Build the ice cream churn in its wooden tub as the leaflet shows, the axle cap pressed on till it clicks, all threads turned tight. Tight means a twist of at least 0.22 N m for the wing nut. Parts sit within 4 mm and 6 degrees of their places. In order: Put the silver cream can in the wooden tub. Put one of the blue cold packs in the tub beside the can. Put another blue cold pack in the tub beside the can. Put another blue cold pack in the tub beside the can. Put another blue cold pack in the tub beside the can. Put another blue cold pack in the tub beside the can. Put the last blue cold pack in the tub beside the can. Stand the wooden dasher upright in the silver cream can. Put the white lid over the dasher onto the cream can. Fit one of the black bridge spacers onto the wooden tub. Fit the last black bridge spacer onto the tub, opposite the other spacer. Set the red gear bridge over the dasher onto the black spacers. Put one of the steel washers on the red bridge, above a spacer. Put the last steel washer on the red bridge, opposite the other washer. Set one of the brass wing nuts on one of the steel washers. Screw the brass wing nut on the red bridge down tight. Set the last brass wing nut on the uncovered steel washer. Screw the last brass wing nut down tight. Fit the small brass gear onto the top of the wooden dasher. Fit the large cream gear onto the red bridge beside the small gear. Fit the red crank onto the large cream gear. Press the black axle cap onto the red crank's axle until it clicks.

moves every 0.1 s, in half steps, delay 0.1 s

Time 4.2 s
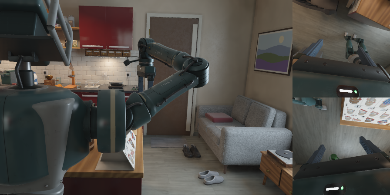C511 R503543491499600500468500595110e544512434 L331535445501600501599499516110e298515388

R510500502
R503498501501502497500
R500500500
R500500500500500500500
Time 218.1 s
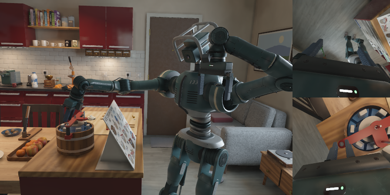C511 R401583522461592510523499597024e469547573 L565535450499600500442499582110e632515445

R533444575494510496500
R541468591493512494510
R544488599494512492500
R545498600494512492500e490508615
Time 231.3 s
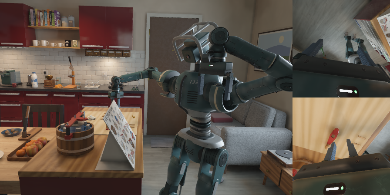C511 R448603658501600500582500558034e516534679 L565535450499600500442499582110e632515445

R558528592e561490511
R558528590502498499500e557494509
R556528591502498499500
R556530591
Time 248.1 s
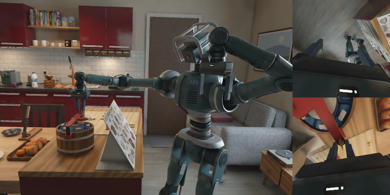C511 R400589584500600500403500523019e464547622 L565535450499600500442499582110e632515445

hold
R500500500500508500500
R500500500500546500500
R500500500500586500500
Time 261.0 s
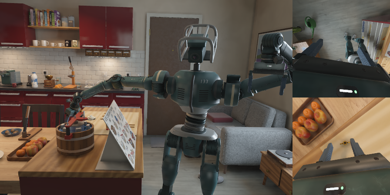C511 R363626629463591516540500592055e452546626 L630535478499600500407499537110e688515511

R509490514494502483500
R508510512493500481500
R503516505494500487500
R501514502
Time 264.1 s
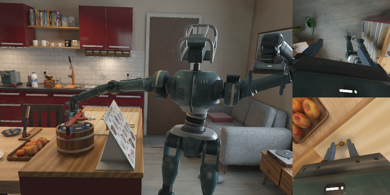C511 R365630631475596512540499591036e449555613 L630535478499600500407499537110e688515511

R507436481500488496500
R508430474502484495500
R514426460505472491500
R519422447506460489500
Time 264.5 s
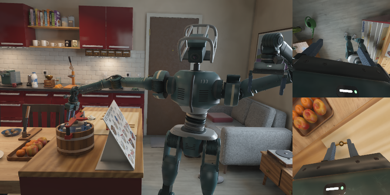C511 R367614624478597510527497596036e453546626 L630535478499600500407499537110e688515511

R523430436506452489500
R524440429506450489500
R525452431505450487500
R526460428503448488500
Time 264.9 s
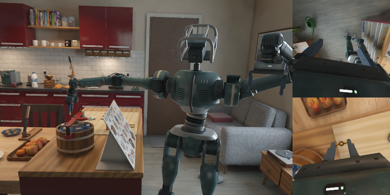C511 R371601612482598507495492600036e454545628 L630535478499600500407499537110e688515511

R526466428501448488500
R526468428501448488500
R526470428501448488500
R526474428500448491500
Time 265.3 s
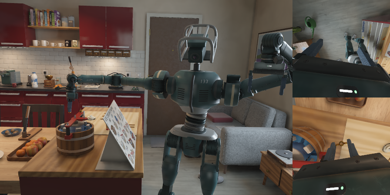C511 R378592595490599502452494587036e452544624 L630535478499600499407499537110e688515511

R526476428498448492500
R526478428498450490500
R526478428498450492500
R524480429497448493500
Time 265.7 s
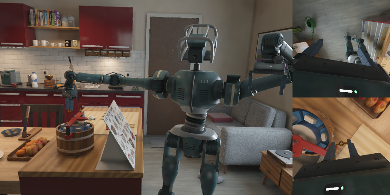C511 R383588581495600498425498566036e450544620 L630535478499600499407499537110e688515511

R525480431495448494500
R525482431495448494500
R526482428495448494500
R526480428493450494500
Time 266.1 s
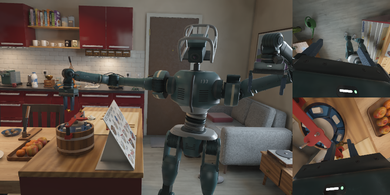C511 R389583564503600493404504526036e447544610 L630535478499600499407499537110e688515511

R527480430491450495500
R525480431492448497500
R524480429492448497500
R524482429490450498500
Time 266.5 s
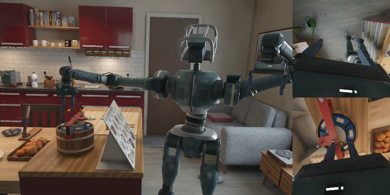C511 R394578548509599489401508487036e446543600 L630535478499600499407499537110e688515511

R527482430488450499500
R527484430488450499500
R525488431488450499500
R523494432487450500500
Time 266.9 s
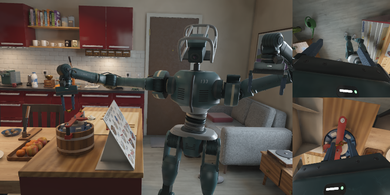C511 R399575535514598485411506455036e446542592 L630535478499600499407499537110e688515511

R524506434487452500500
R522516443487460500500
R513522465492476502500
R505522487496490502500
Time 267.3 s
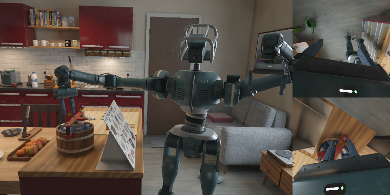C511 R404577522520596482430501428036e447542581 L630535478499600500407499537110e688515511

R501514497
R500504500499500498500
R500500500
hold
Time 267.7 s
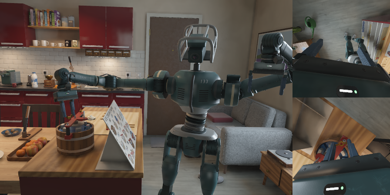C511 R404579521521596481432500427036e447543581 L630535478499600500407499537110e688515511

hold
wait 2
R492512497
R486524493502500499500
R490526493
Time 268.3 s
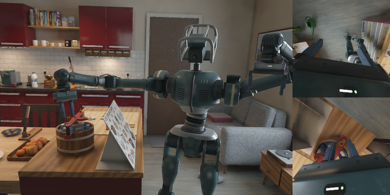C511 R403581521521596481432500427036e447543580 L630535478499600499407499537110e688515511

R496520495500500500500
R500514500
R500512500
R500512500
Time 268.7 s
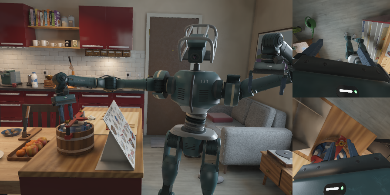C511 R402585520521596481432501427036e447544577 L630535478499600499407499537110e688515511

R500510500
hold
R498504501500502500500
R498504501500516500500
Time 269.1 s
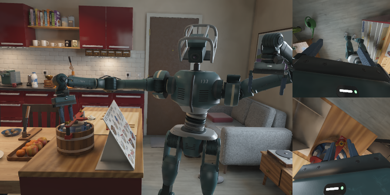C511 R402586520521596481432501427036e447545578 L630535478499600499407499537110e688515511

R498504501500532500500
R498504501500538500500
R497504499500540500500
R497504499500540500500
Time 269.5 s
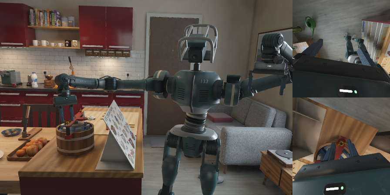C511 R402586520516596477415501447036e446546584 L630535478499600500407499537110e688515511

R498504501499540498500
R498504501499540498500
R498504501500540500500
R498504501500540500500
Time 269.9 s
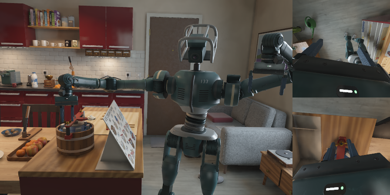C511 R402586520508596473404501473036e446547590 L630535478499600500407499537110e688515511

R498504501500536500500
R498504501500522500500
hold
hold
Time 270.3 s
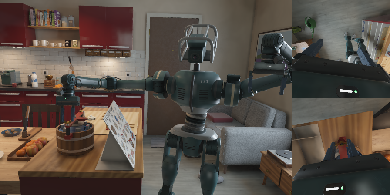C511 R402586520504596472401501490036e446547593 L630535478499600500407499537110e688515511

R500502500500502500510
R500500500504502500500
R501498502516500501500
R501496502530498503500
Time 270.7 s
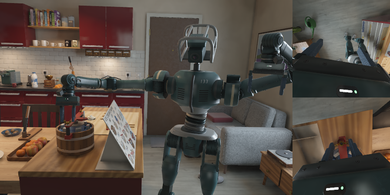C511 R402587520503597475400501491046e446547593 L630535478499600499407499537110e688515511

R500498500537498505500
R499500503536498505500
R498500519522498505500
R501498530
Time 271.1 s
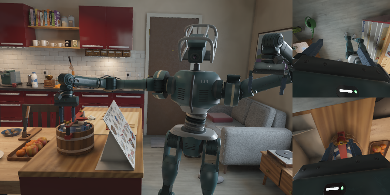C511 R402586521500600500401500489046e447545580 L630535478499600500407499537110e688515511

R519500531500498500500
R541500521499494498500
R547500507500494500500
R544500495500494500500
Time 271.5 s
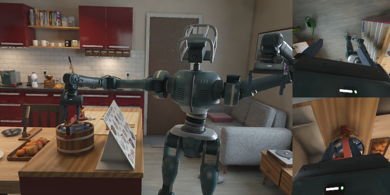C511 R407586526500600500401500486046e446546588 L630535478499600500407499537110e688515511

R534502482499494498500e498496501
R522502472501494497500e500494482
R507500464500492500500
R495500460500490500500
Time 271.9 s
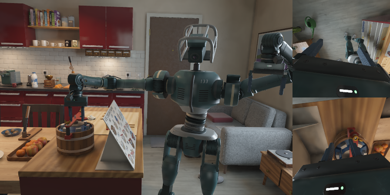C511 R413586522500600501402500482046e446545589 L630535478499600499407499537110e688515511

R477500469500492500500
R462500485500494500500
R460500503498492501500
R462502518498492501500
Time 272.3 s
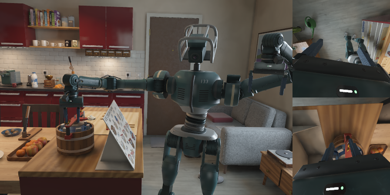C511 R408586517501600501403501477046e447545580 L630535478499600499407499537110e688515511

R474502534501494502500
R489500543501494502500
R507500543500494500500
R522502534500494500500
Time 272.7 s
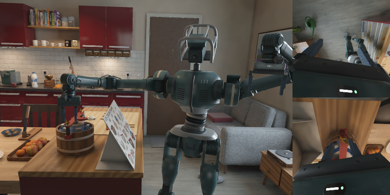C511 R404586524500600500404500471046e446545583 L630535478499600500407499537110e688515511

R534502517500494500500
R542500500502492499500
R538500482501492497500
R528500469499492498500
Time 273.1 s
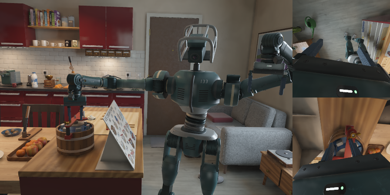C511 R412587526500600500406500466047e446545591 L630535478499600499407499537110e688515511

R508500461500492500500
R490500460500492500500
R475500470500492500500
R468500484500494500500
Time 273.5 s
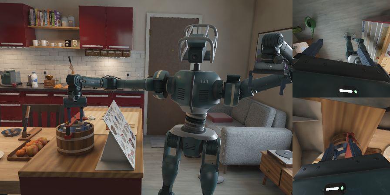C511 R411587519500600501408501461046e446545583 L630535478499600499407499537110e688515511

R476500491
R488500497498498501500
hold
hold
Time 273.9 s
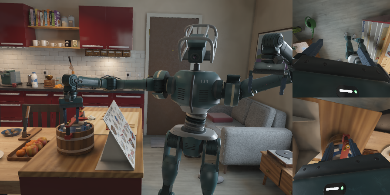C511 R408587518500600500409500459046e447545580 L630535478499600500407499537110e688515511

hold
R484500512500498500500
R471500523500494500500
R474502534501494502500
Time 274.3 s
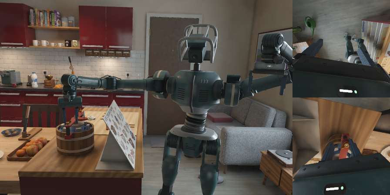C511 R406587519501600500410501457046e447545580 L630535478499600500407499537110e688515511

R487502544501494502500
R508502540500494500500
R525500530500494500500
R535500514502494499500
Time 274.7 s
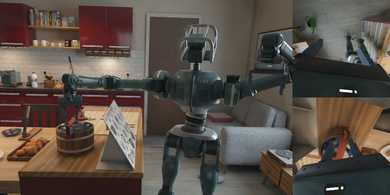C511 R406587528499600500412499453047e446545590 L630535478499600500407499537110e688515511

R542500500501492497500
R536500483499492498500
R523500469500492500500
R508500461500492500500
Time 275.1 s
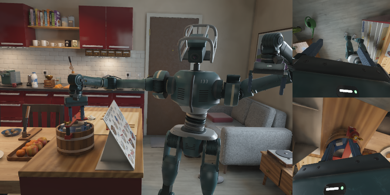C511 R412587527499600500414500449046e446546592 L630535478499600499407499537110e688515511

R492500460499492498500
R476500472500492500500
R465500486500492500500
R458500500500494500500
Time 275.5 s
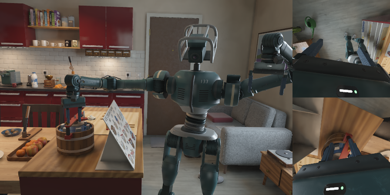C511 R408587520501600500418501443046e447545582 L630535478499600499407499537110e688515511

R460500519501494502500
R474500534499494503500
R487502544499494503500
R508502540500492500500
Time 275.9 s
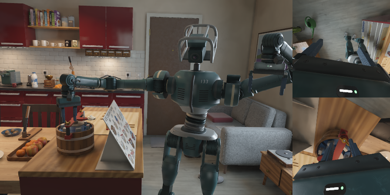C511 R403587526500600500420500439046e446545585 L630535478499600500407499537110e688515511

R525500530500492500500
R536500516500494500500
R541500503502494499500
R535500481501492497500
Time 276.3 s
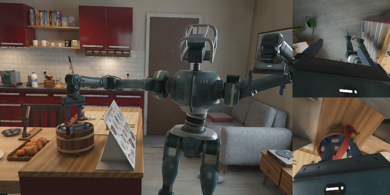C511 R408587530499600500423500436047e446546593 L630535478499600500407499537110e688515511

R522500467499492498500
R508500461499492498500
R489500463500494500500
R474500472500494500500
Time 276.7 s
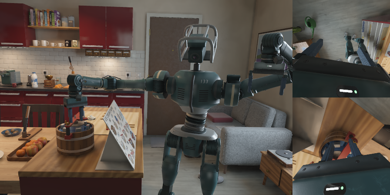C511 R411587523500600501427501432045e446546587 L630535478499600499407499537110e688515511

R463500482500492500500
R458502500498492501500
R461502520499494503500
R472500535501494502500
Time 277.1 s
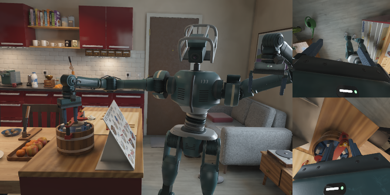C511 R404587521501600500431501428046e447545581 L630535478499600500407499537110e689515511

R487500539500494500500
R497500526
R501500511
hold
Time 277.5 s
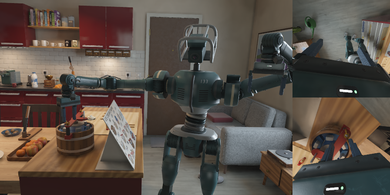C511 R402587527501600500433500426047e446545586 L630535478499600499407499537110e688515511

hold
R501508473
R500514449501500502463
R502510457
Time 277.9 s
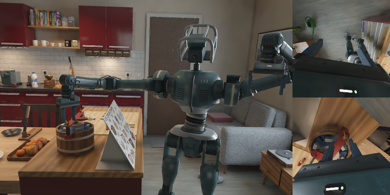C511 R402588524501600500433500426046e446546584 L630535478499600499407499537110e688515511

hold
hold
hold
hold
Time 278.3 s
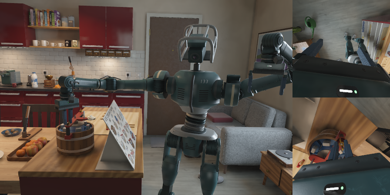C511 R402589520500600500433500426016e447546579 L630535478499600499407499537110e688515511

hold
hold
R501500502499506498500
R500500500499544498500e498494501
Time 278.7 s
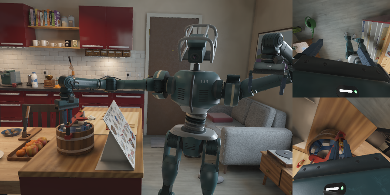C511 R402589520500600500432500427015e447546579 L630535478499600500407499537110e688515511

R500500500500586500500
R501500502500604500500
R501500502500608500500
R501500502500608500500
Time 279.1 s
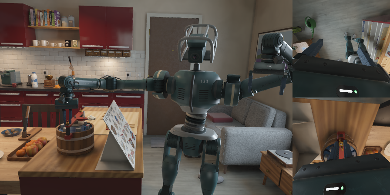C511 R402589520500600500401500489015e447545579 L630535478499600500407499537110e689515511

R500500500500610500500
R500500500498608501500
R501500502498608501500
R501500502499608498500
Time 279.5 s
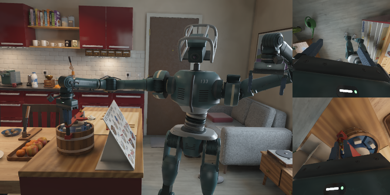C511 R402589520500600500418500557015e447546579 L630535478499600500407499537110e689515511

R500500500499608498500
R500500500500610500500
R500500500500606500500
R500500500500586500500
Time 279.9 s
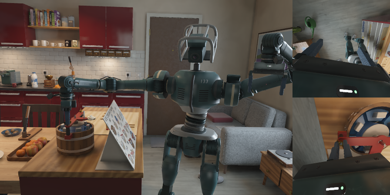C511 R402589520501600500494500600014e447546579 L630535478499600500407499537110e689515511

R500500500500566500500
R500500500500546500500
R500500500500530500500
R500500500501518502500
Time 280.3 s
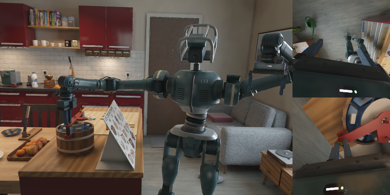C511 R402589520501600500529500596015e447547579 L630535478499600500407499537110e689515511

hold
R500500500500504500500
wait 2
R500500500500540500500
R500500500500570500500
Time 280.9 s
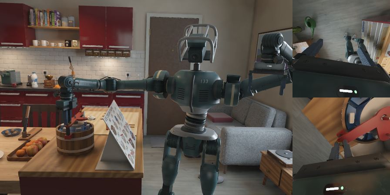C511 R402589520500600500531500595015e447547579 L630535478499600500407499537110e689515511

R500500500500552500500
R500500500500522500500
hold
hold
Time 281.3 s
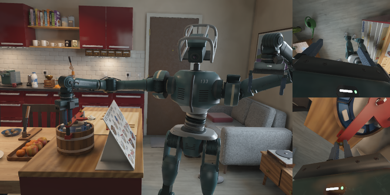C511 R402589520500600500559500581015e447547578 L630535478499600500407499537110e689515511

R500500500500506500510
hold
hold
hold
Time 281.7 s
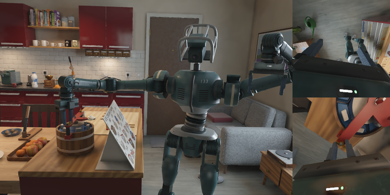C511 R402589520500600500560500580025e447547579 L630535478499600500407499537110e689515511

R500500500
hold
hold
R500480500
R500456500
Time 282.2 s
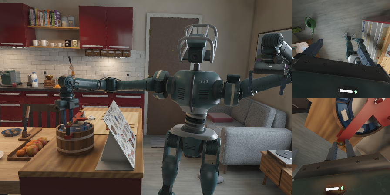C511 R402588520500600500561500579025e447546578 L630535478499600500407499537110e689515511

R500430500
R500416500
R502418499
R500434500
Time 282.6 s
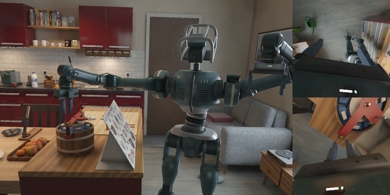C511 R402573520500600500561500579025e448541576 L630535478499600500407499537110e689515511

R500454500
R500472500
R500488500
hold
